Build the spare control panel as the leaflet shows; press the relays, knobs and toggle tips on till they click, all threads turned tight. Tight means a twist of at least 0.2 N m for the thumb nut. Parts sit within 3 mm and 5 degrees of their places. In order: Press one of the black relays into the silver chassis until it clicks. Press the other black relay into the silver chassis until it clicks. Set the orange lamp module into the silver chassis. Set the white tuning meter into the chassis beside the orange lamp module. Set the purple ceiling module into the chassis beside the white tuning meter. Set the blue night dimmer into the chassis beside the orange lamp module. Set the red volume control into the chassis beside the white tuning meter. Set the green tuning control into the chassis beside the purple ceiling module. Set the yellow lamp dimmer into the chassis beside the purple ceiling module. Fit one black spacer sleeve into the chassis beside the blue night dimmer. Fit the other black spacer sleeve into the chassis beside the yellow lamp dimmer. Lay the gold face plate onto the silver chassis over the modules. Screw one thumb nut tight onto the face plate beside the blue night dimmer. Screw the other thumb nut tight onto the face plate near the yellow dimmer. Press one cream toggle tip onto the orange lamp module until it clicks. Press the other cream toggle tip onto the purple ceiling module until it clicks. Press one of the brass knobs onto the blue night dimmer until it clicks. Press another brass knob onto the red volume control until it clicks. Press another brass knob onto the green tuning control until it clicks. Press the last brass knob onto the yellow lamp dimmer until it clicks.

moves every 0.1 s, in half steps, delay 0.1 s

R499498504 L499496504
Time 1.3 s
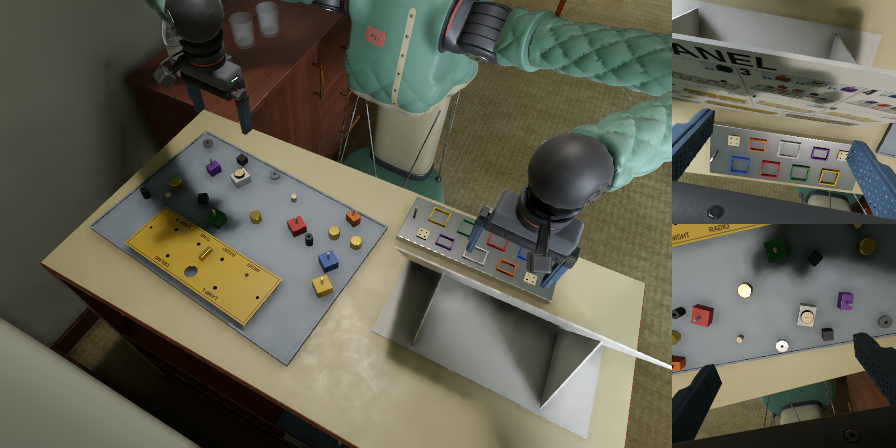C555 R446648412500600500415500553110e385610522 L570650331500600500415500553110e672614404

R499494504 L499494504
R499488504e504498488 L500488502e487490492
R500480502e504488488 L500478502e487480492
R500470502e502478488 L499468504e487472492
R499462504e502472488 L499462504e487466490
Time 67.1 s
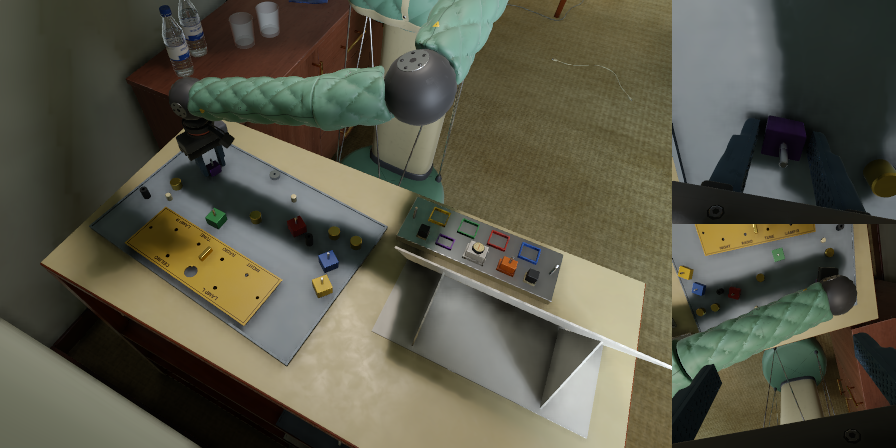C555 R446579412500600500415500553110e385541522 L425707433500600500427500432029e538611394

hold
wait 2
L502486500
L502472500
L502452500
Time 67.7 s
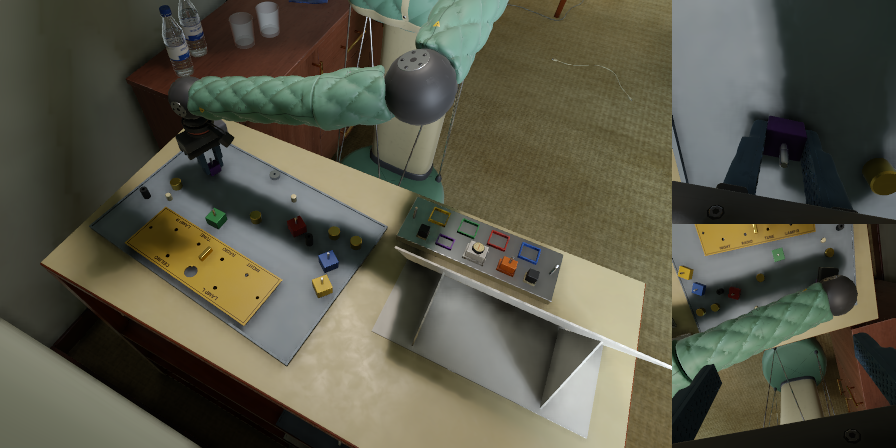C555 R446579412500600500415500553110e385541522 L425706433500600500427500432029e538611393

L504438501
L506432501e503470494
L512440500e507472493
L523452493e511480492
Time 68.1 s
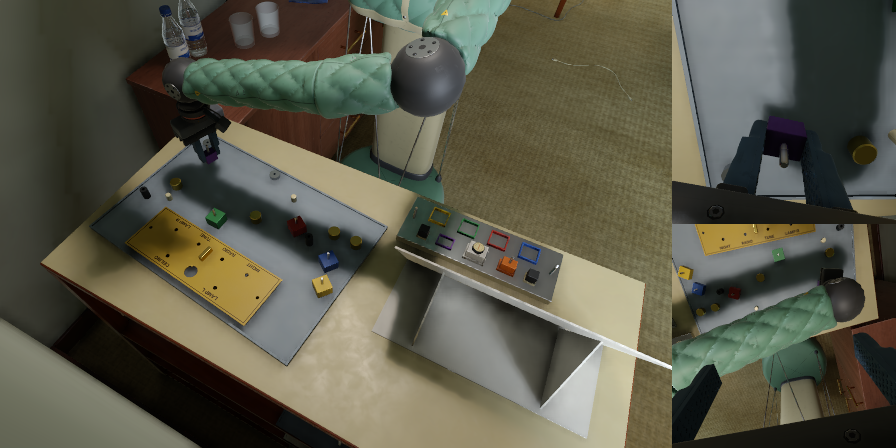C555 R446579412500600500415500553110e385541522 L426692433500600500427500432029e541602391

L534462489500502500500
L545468483500504500500
L558474478500508500500
L571484474502510500500e556494476
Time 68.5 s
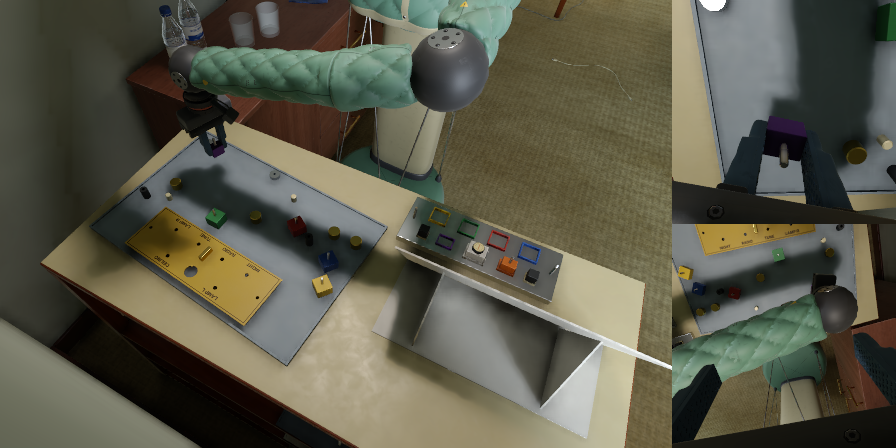C555 R446579412500600500415500553110e385541521 L435686429500600499425499434029e550598387

L583490470500514500500
L594492466500522500500
L605496459500528498500e593496472
L612498458500532498500e599494475
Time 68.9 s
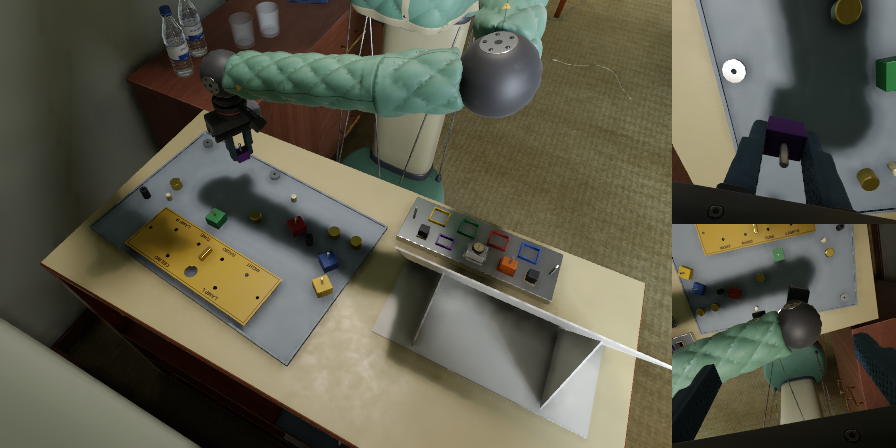C555 R446579412500600500415500553110e385541522 L454685422500600500416499446029e568595380

L612498458500532498500e600494479
L610496458500532500500e604496483
L609498460500532500500e605496488
L607496460500532500500e606492492
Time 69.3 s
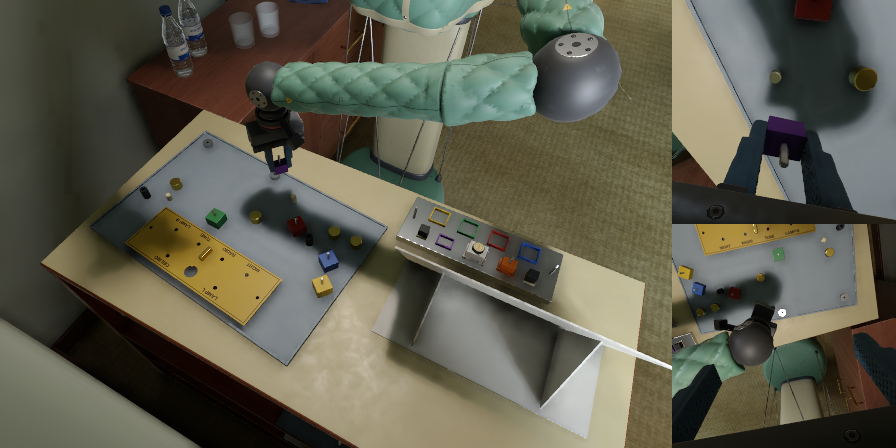C555 R446579412500600500415500553110e385541522 L473685414499600500406499465029e586593376

L612498458500534498500e610494496
L610496458500534498500e605492502
L610498458500532498500e608494506
L607498460500532498500e606496510
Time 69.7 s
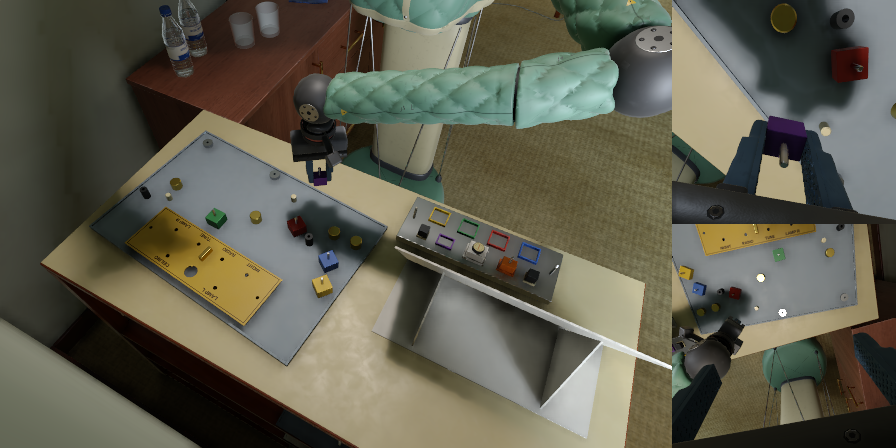C555 R446579412500600500415500553110e385541522 L499685403500600500400500492029e616590376

L607498460500532500500e605496516
L607498460500532500500e602498523
L609496460498532498500e605498526
L609498460498532498500e601500529
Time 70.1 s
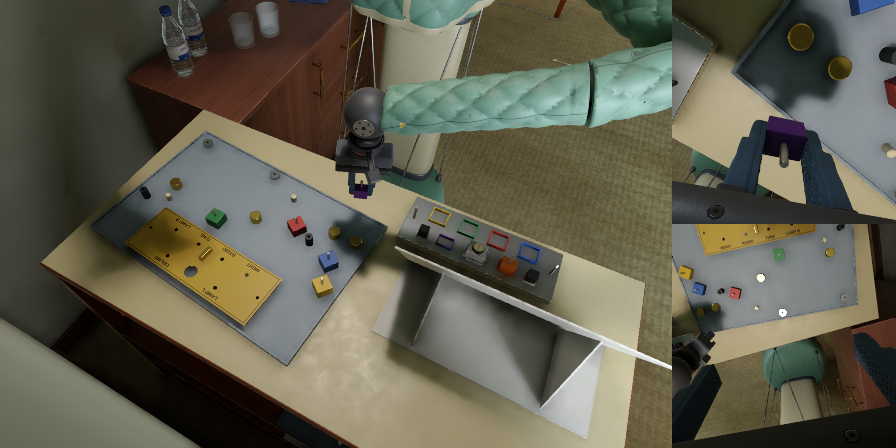C555 R446579412500600500415500553110e385541522 L519685395499600500401499513029e635588379

Re504504486 L607498462500532500500e598498535
L605496459500532500500e597494539
L603498461500530498500
L594498466500522498500
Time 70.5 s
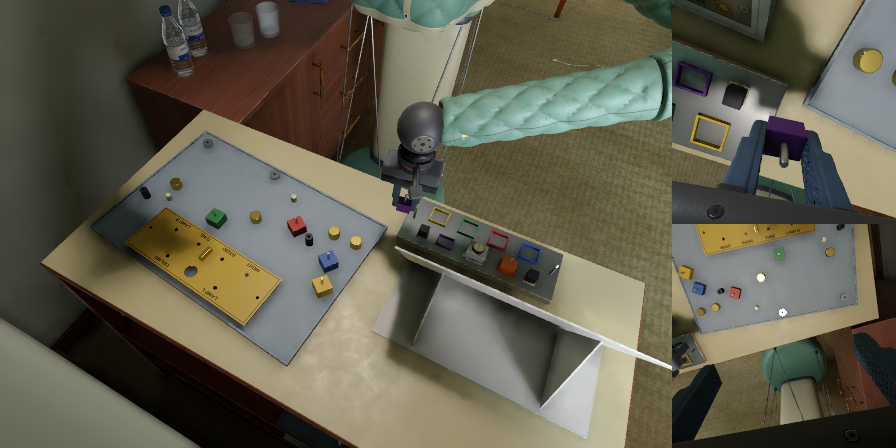C555 R447579412500600500415500553110e385540522 L545685385499600500407499538029e664587390

L583504470498516498500
L569510474498510500500
L558516480500508500500
L545526487
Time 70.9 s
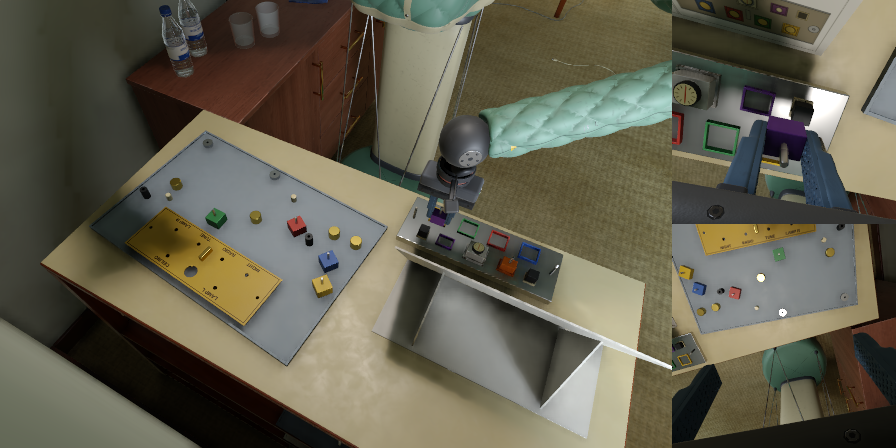C555 R446579412500600500415500553110e385540522 L560688379499600500411500546029e678589398

L530534490e504506501
L515542494
L506544499
L502540502
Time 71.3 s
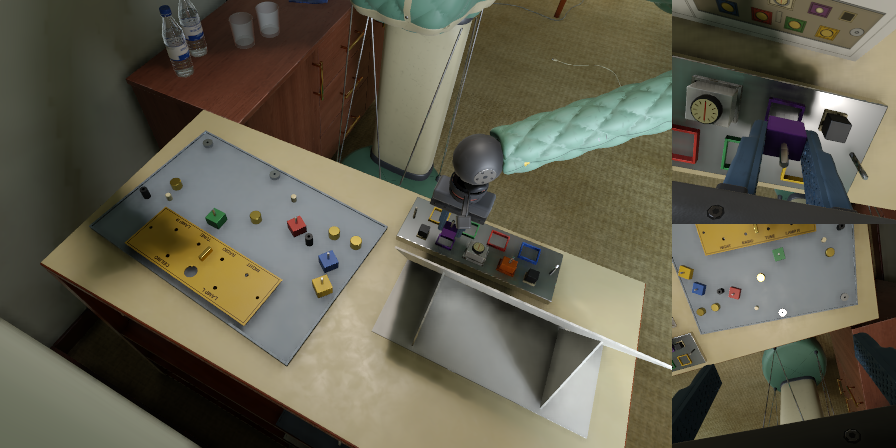C555 R446579412500600500415500553110e385541522 L565697377500600500412500547029e679591399

L500528502498500500500
L500512502
hold
hold
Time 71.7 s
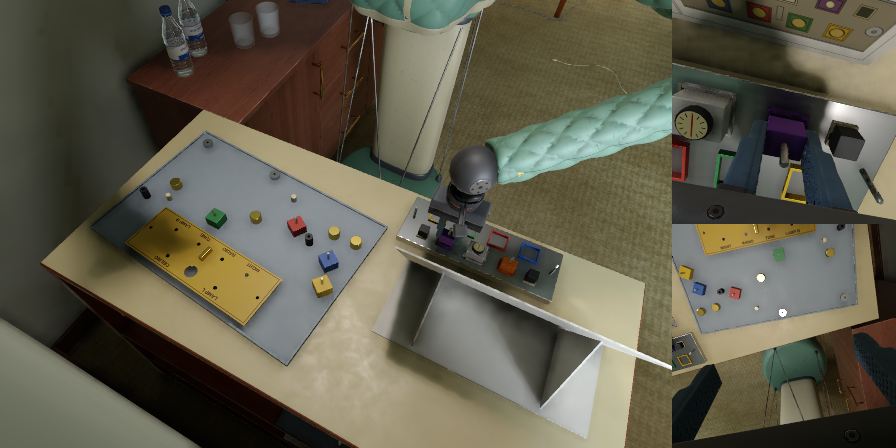C555 R446579412500600500415500553110e385541522 L565701377500600499411500547029e678593398

L499496504
hold
hold
L498496502
L495496503
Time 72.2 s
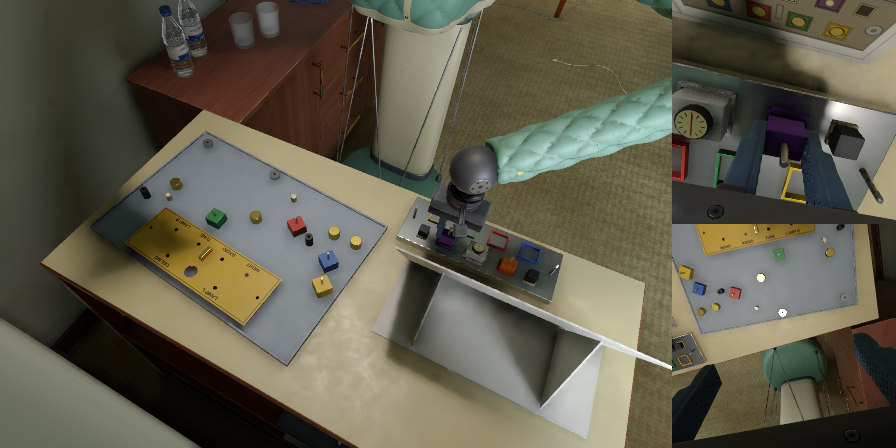C555 R446579412500600500415500553110e385541522 L565701377500600499412500547029e678593398

hold
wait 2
L500498502
L500500502
L499502504
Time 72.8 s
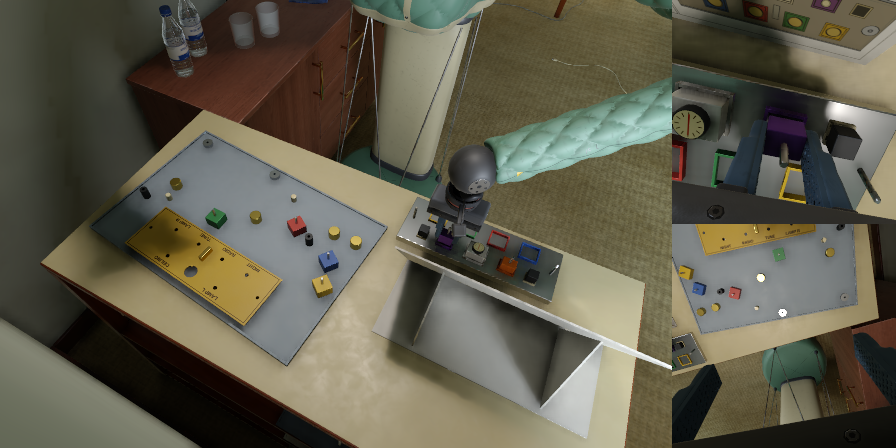C555 R446579412500600500415500553110e385541522 L564701377500600499412500547029e678593398

L499502504
L500504502
L500506502
L499506504
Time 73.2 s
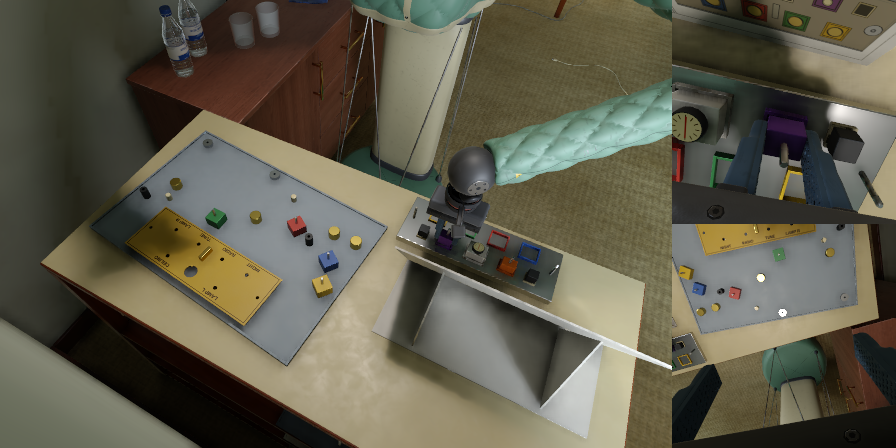C555 R446579412500600500415500553110e385541522 L564702377500600499411500547029e677593398

L500506502
L500504502
hold
hold
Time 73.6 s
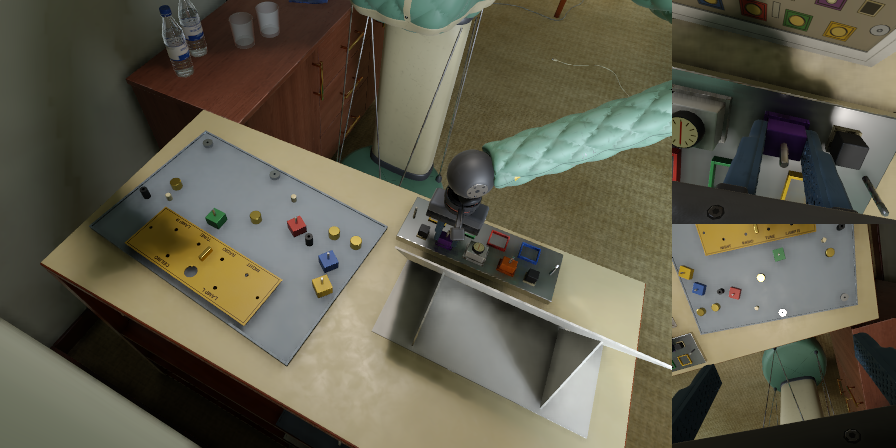C555 R446579412500600500415500553110e385541522 L564704377500600499412500547029e677594397

L499500504500500500510
L499500504500500500509
hold
hold
L500494502
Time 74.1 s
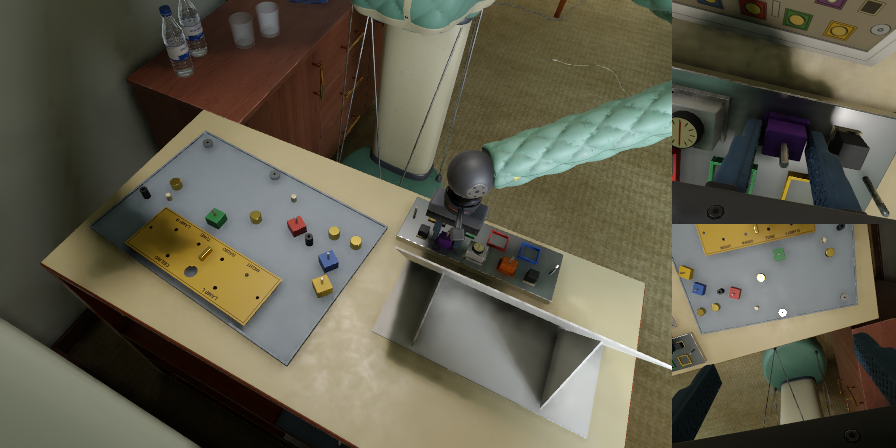C555 R446579412500600500415500553110e385541522 L564705377500600500412500547038e677594397

L500486502
L499476504
L499460504e498486498
L495446503500502500507e500480498
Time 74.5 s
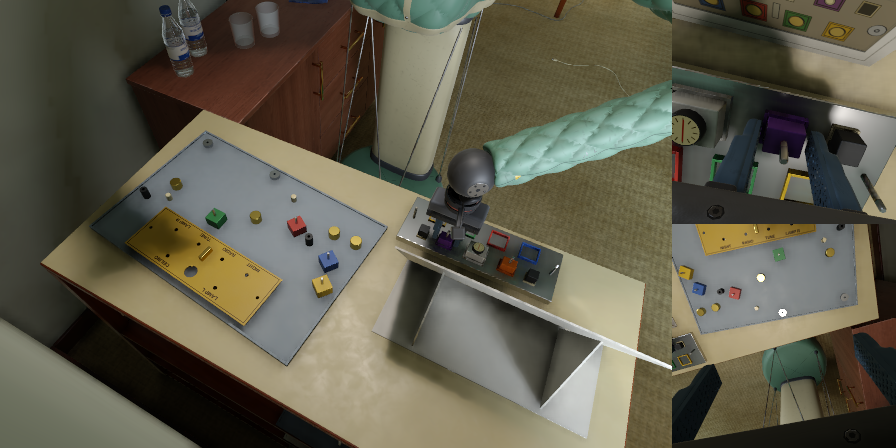C555 R446579412500600500415500553110e385541522 L564702378500600500412500547038e678593398

L487444504e491480493
L479450507500504500500e483486489
L468460509500508500500
L458470512500510500500
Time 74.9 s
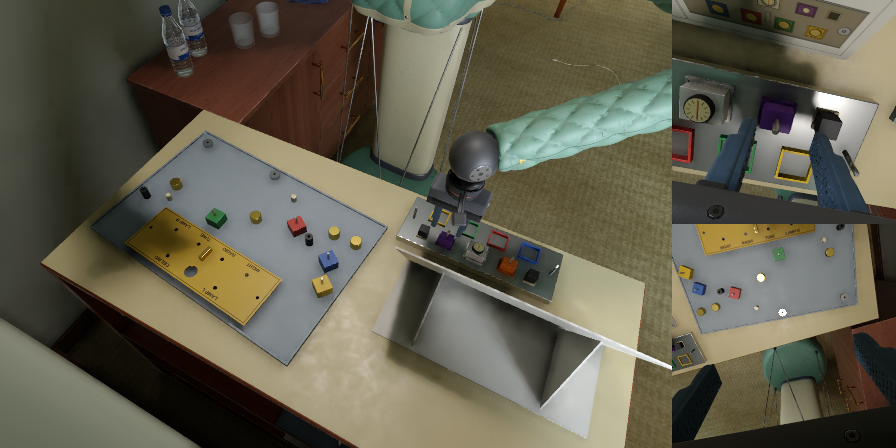C555 R446579412500600500415500553110e385541522 L562692378499600499412500548045e678589398

L445478514500514498500
L437486515500518498500
L429492512500522500500
L426496507500524500500e419498457
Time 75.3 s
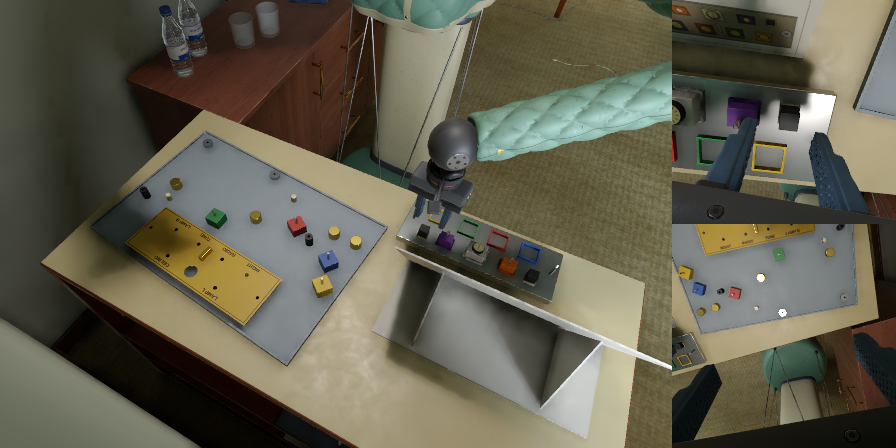C555 R446579412500600500415500553110e385541522 L549688380500600500419500558045e666588391

L421498498500526500500e411496458
L417498489500526500500e405496457
Re504510486 L412498481500528500500e400502463
L405492473500532502500e394498464
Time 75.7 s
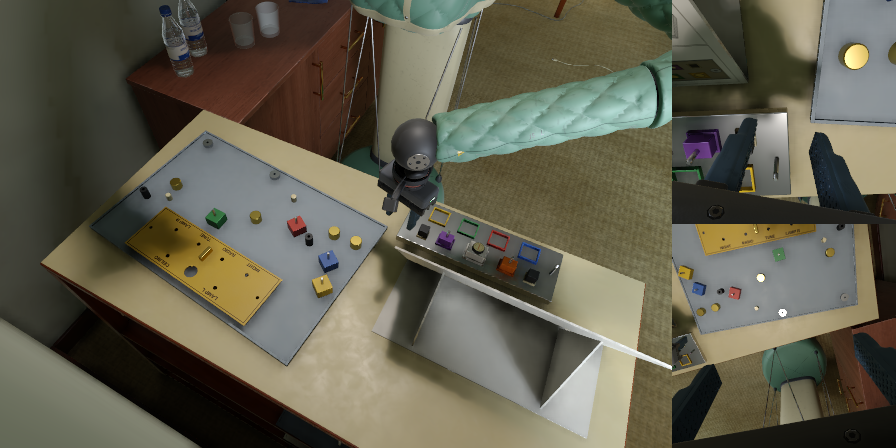C555 R446579412500600501415500553110e385541522 L535688380500600500429500571045e653588385

L404500467498532500500e392510467
L403494461498532500500e391508471
L411500462500528500500e400512477
L418504465500522502500e408514482
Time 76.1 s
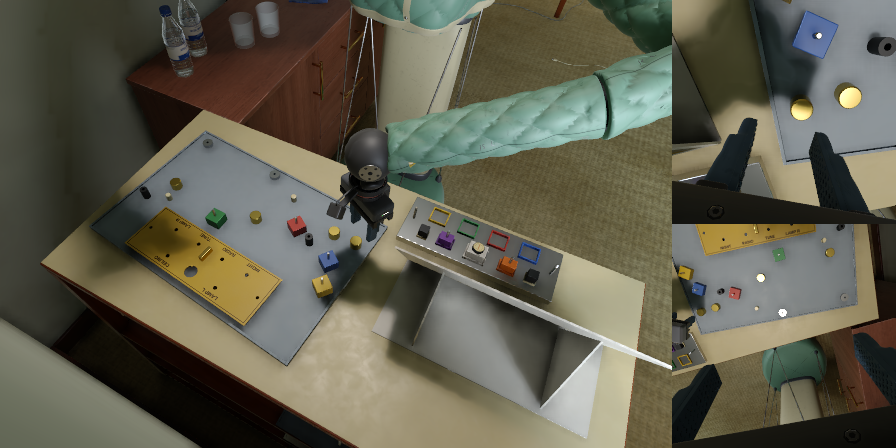C555 R446579412500600500415500553110e385540522 L512688371500600500450500587045e628587378

L435512474498514502500e419518486
L452518481e435518490
L471518490500502500500
L486516496
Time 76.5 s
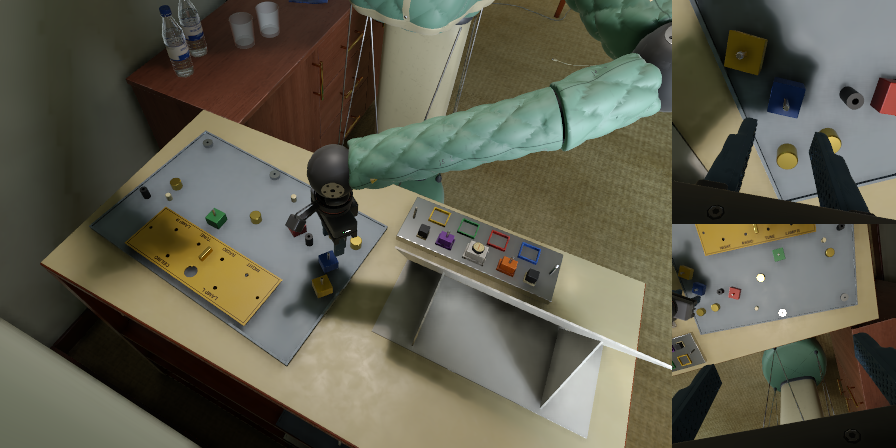C555 R446579412500600500415500553110e385541522 L500691366500600500458500591045e618589376

hold
L500502502
hold
hold
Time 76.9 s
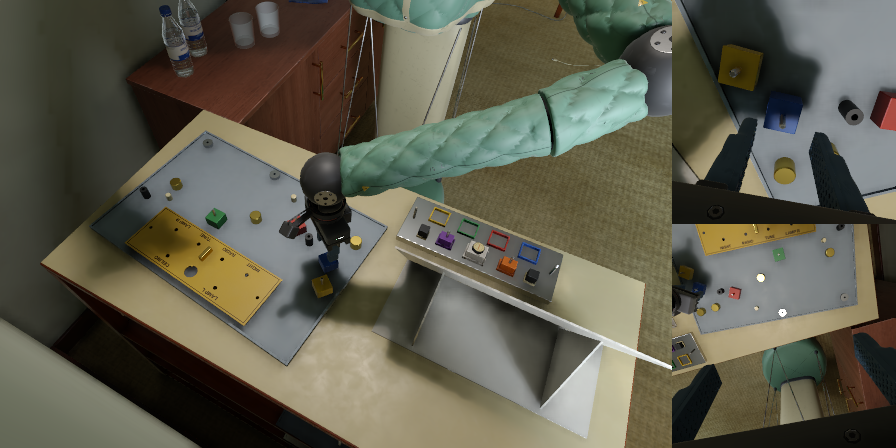C555 R446579412500600500415500553110e385540522 L498693365500600500458500591045e616590376

hold
hold
L502496502
hold
L502496502
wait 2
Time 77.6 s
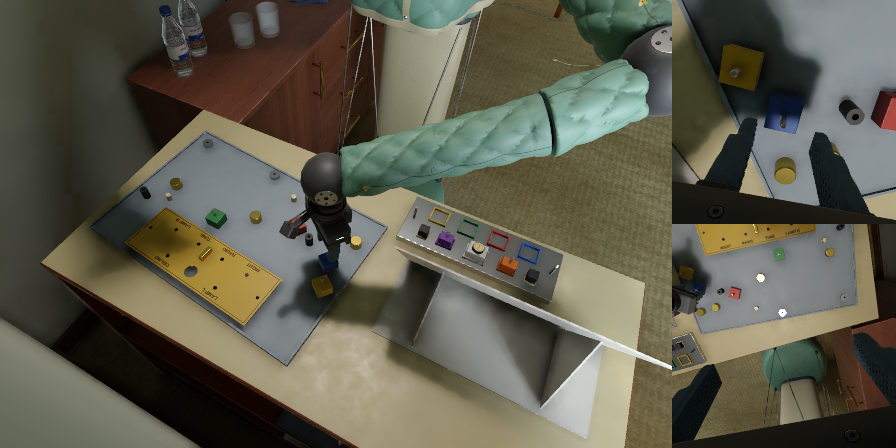C555 R446579412500600500415500553110e385541522 L499693365500600500458500591045e616590376

L502506502
L502516502
L502534502
L500544502
L502548502
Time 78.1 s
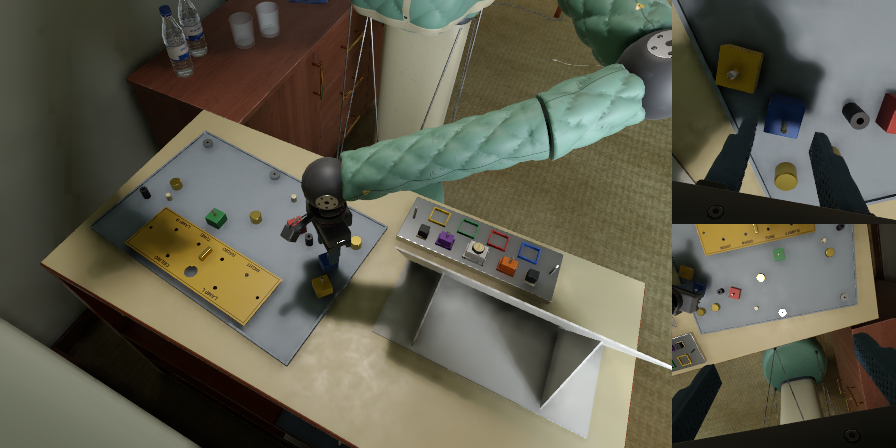C555 R446579412500600500415500553110e385541522 L499699365500600500458500591045e615594376

L500538502e474524498
L500524502e480516499
L500512502
L500502502
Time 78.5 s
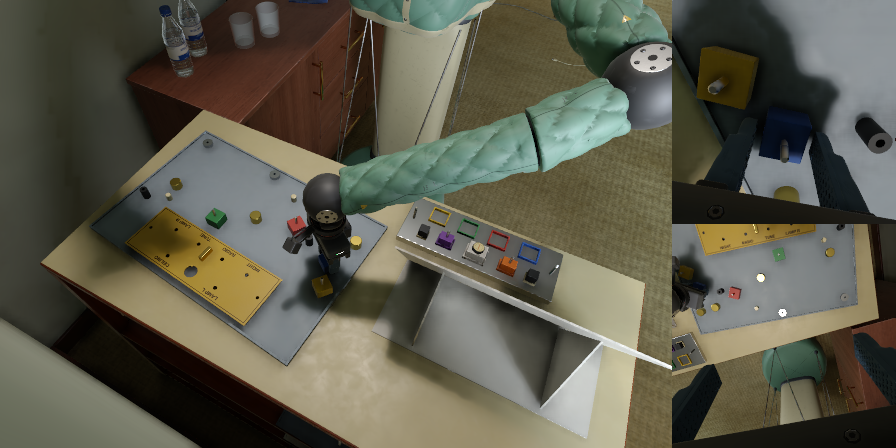C555 R446579412500600500415500553110e385541522 L499706365500600500458500591045e613596376

hold
hold
L500496502500500500460
L500496502500500500460
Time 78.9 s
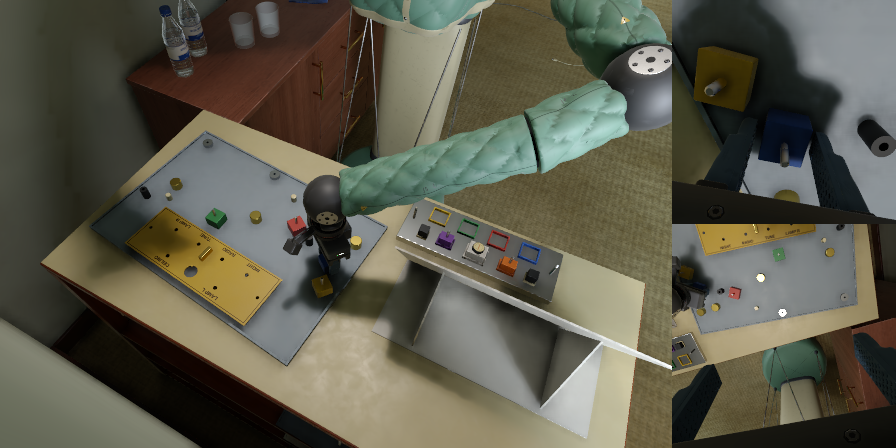C555 R446579412500600500415500553110e385541522 L499707365500600500458500591045e613597376

L500496502500500500460
L502496502498500500467
hold
hold
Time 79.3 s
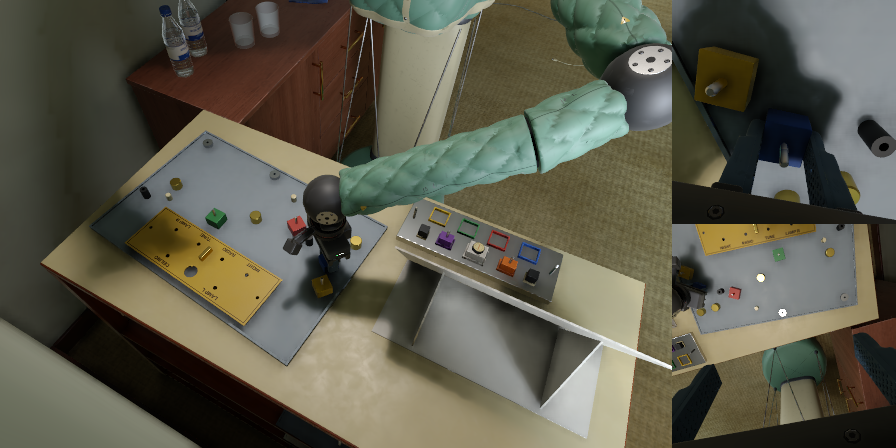C555 R446579412500600500415500553110e385541522 L499707365500600500458500591033e613597376

hold
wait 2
L500486502
L499472504
L499452504
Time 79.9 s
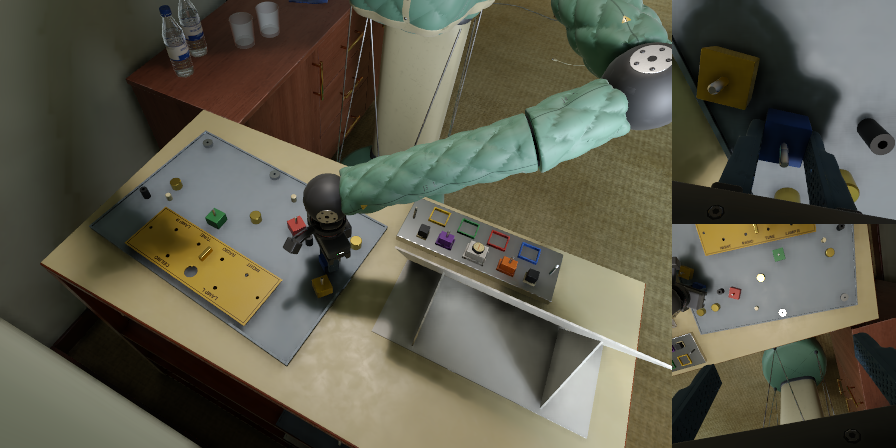C555 R446579412500600500415500553110e385541522 L499705365500600500458500591033e614596376

L502436502
L504432503e502474500
Re502506486 L509442505e504476501
L519452511500498500500e512482502
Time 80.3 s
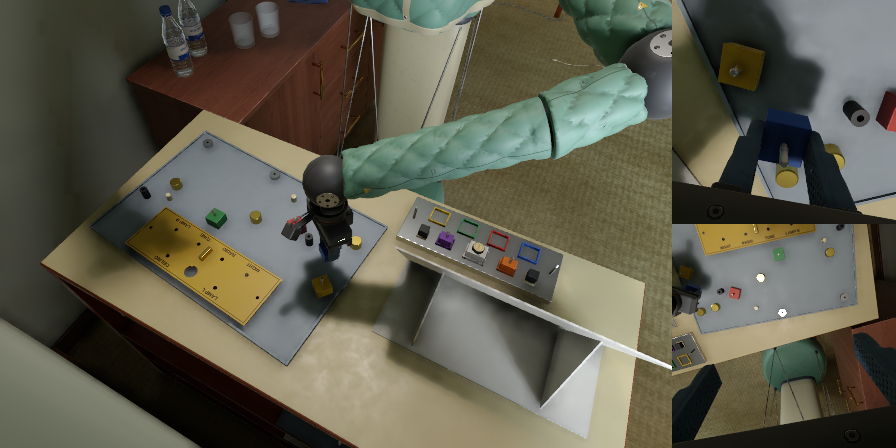C555 R446578412500600500415500553110e385540522 L499693365500600500458500591033e616591376

L532464517e524496502
Re504500486 L543464521500496500500e536490505
L556474529500494500500e543492509
L570484535500490500500e555498510
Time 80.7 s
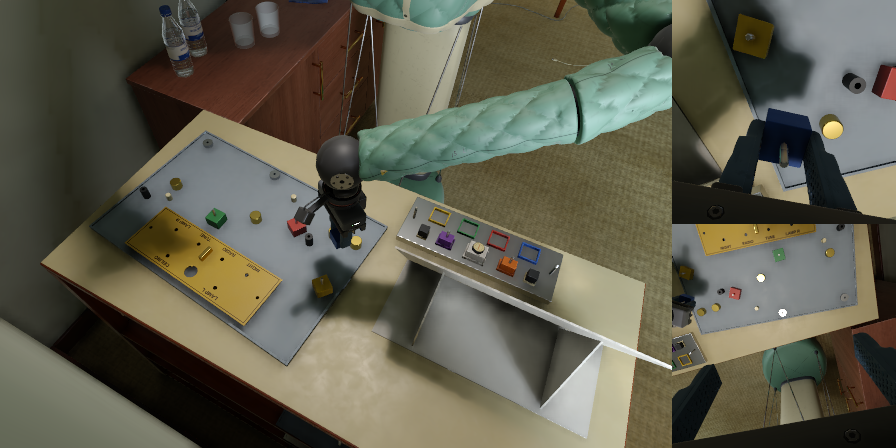C555 R446579412500600500415500553110e385541522 L509686369500600499455501589033e627586378

L574488535502488500500e561500513
L578492534502486500500
L578502534500484498500
L579496528500484498500
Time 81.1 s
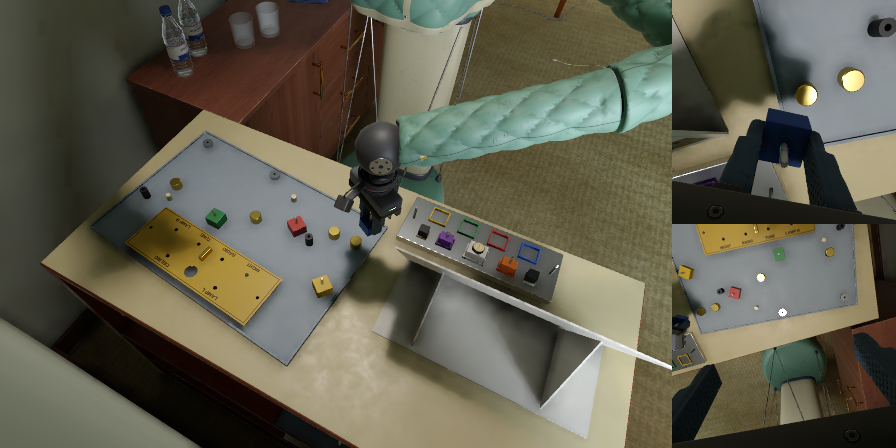C555 R447579412500600500415500553110e385540522 L523685375499600500448500585033e640585381

L584496523500484498500
L588496517500482500500e574502529
Re502512486 L593496512500482500500
L596496506500482500500
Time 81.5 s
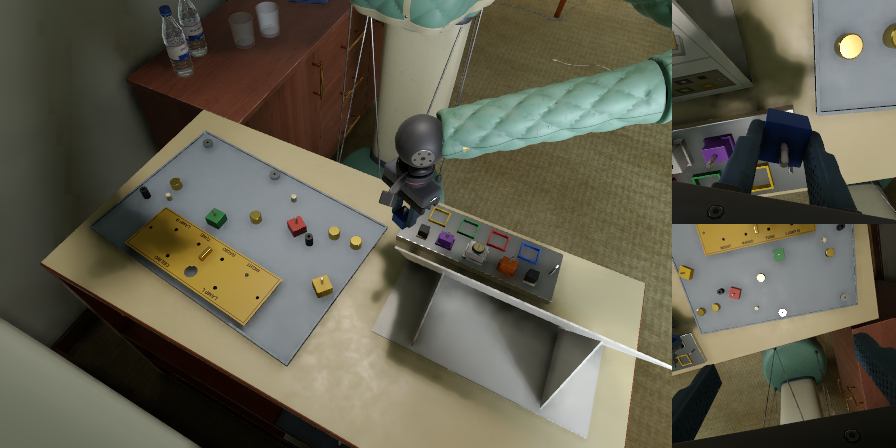C555 R446579412500600500415500553110e385540522 L541685379500600499437500578033e657586387

L601500503500482498500e582512545
L606496496500480498500e585506551
L608496492500478498500e585504555
L609496488500478500500e582508561
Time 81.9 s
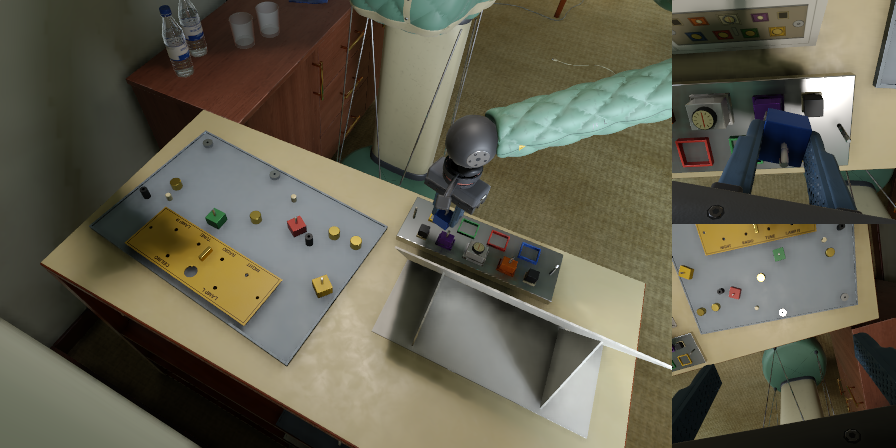C555 R446579412500600500415500553110e385541522 L565685378500600500426500567033e683588401

L614496485500478500500e583508567
L616500485500478498500
L612496483498478498500
L597498484498482500500
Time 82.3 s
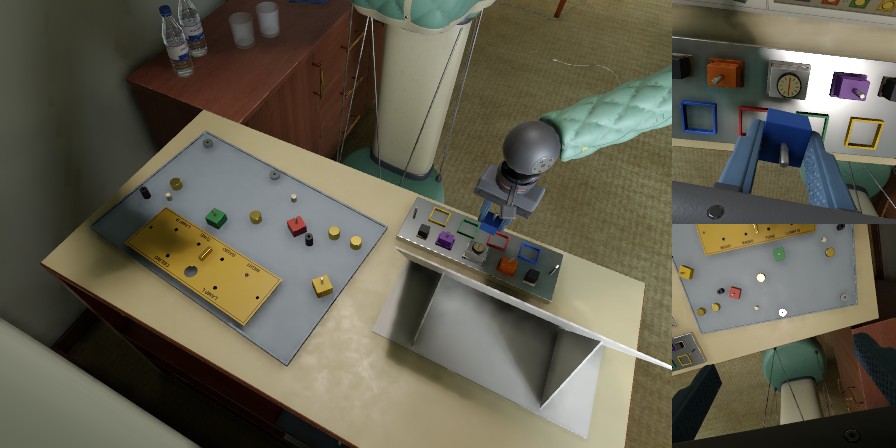C555 R447579412500600500415500553110e385541522 L589685374500600500416500554033e702590418

L587502487500486500500
L574510491500492498500
L560518493500494498500
L546526493
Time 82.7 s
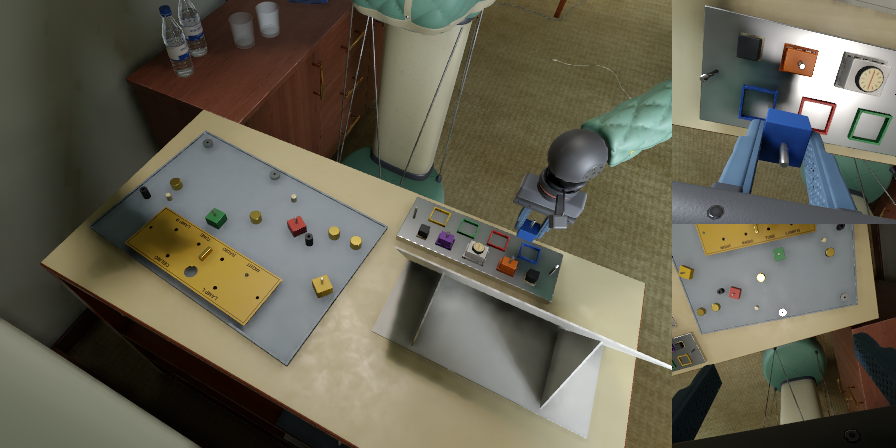C555 R446579412500600500415500553110e385541522 L605688371500600500412500548033e711592429

L533534495
L518542499
L508546501
L502538502
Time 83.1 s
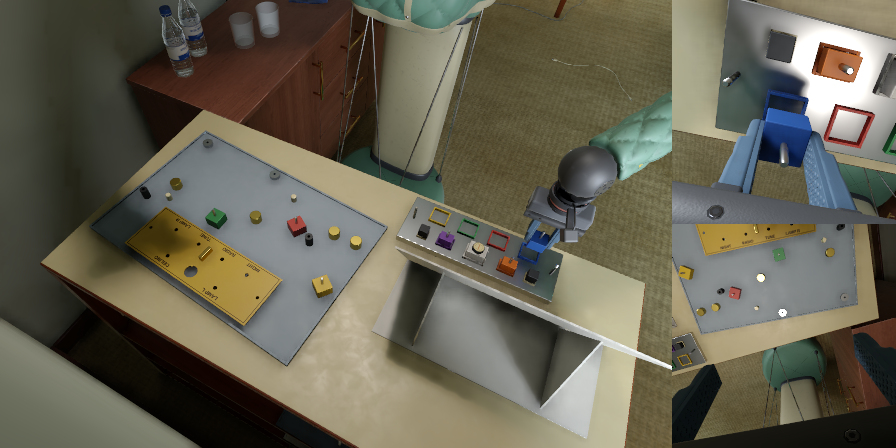C555 R446579412500600500415500553110e385541522 L610697370501600500412500547033e711593430

L499526504
L499512504
hold
hold
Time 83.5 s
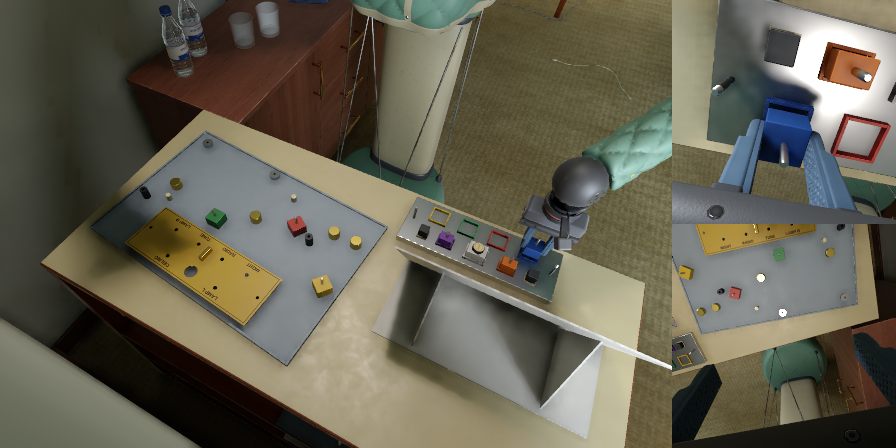C555 R446579412500600500415500553110e385541522 L610701370501600500412501547033e710594429

hold
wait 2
L498496502
hold
hold
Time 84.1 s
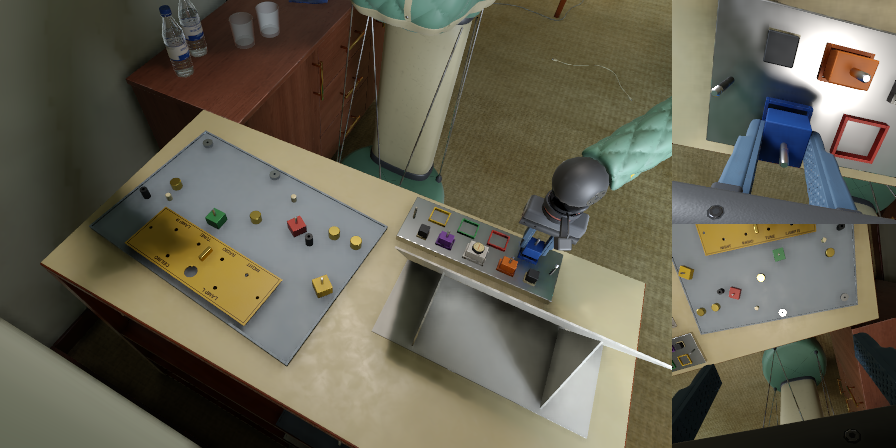C555 R446579412500600500415500553110e385541522 L610701370501600500412501547033e710594428

hold
L500498502
L498500502
L498502502
L500502502
L500504502
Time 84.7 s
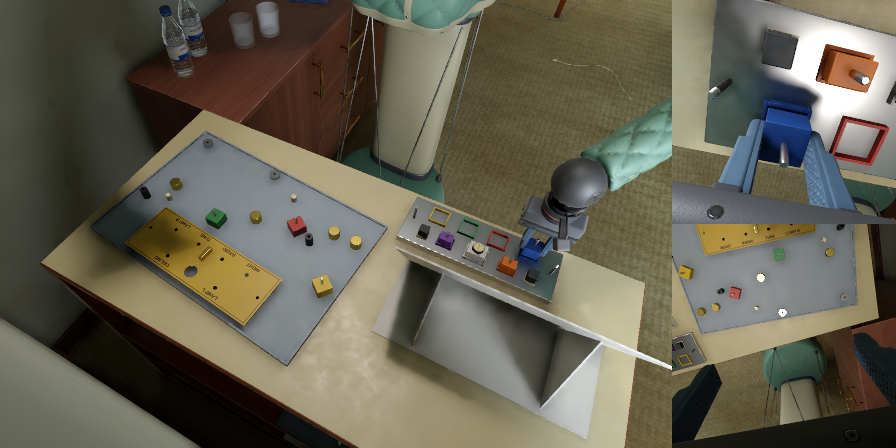C555 R446579412500600500415500553110e385541522 L610702370501600500412501547033e710594428

L500506502
L499506504
L499504504
L500502502
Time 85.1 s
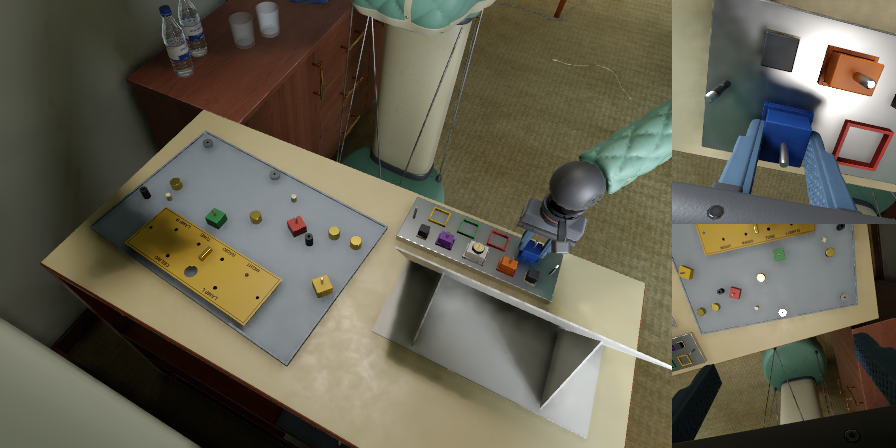C555 R446579412500600500415500553110e385541522 L610704370501600500412501547033e709594427

L500500502
hold
L499498504498500502500
hold
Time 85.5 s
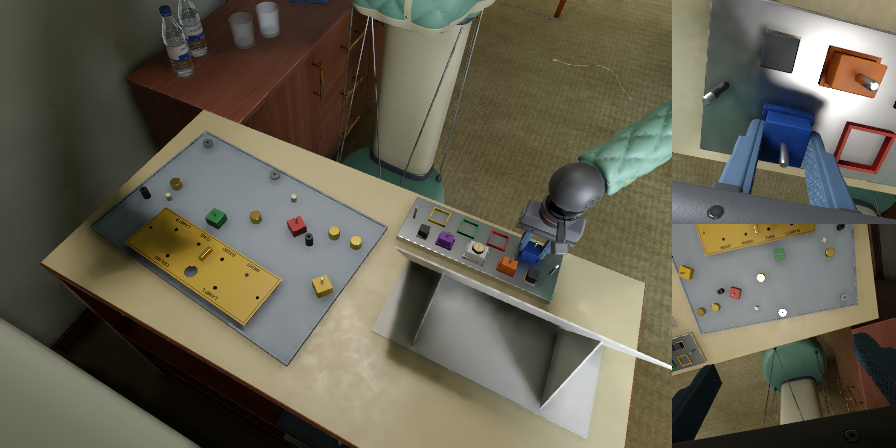C555 R446579412500600500415500553110e385541522 L610704370501600500412501547033e709594427

hold
L500498502500500498510
hold
hold
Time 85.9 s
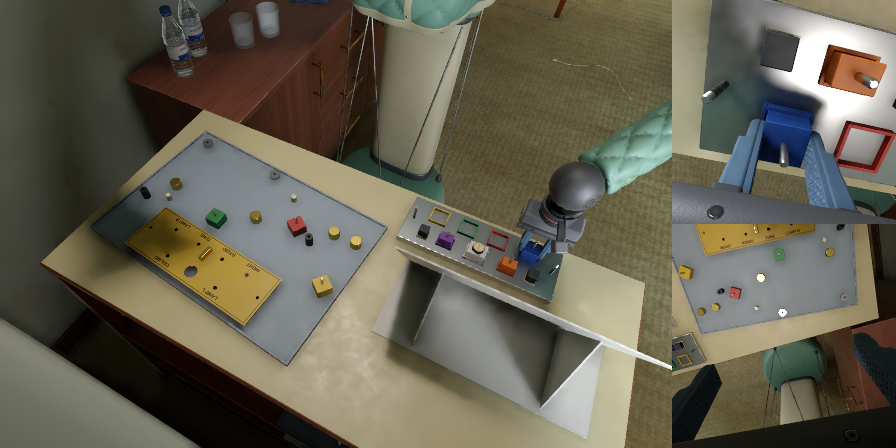C555 R446579412500600500415500553110e385541522 L610704370500600499412500547033e709594427

hold
hold
L499486504
L499474504
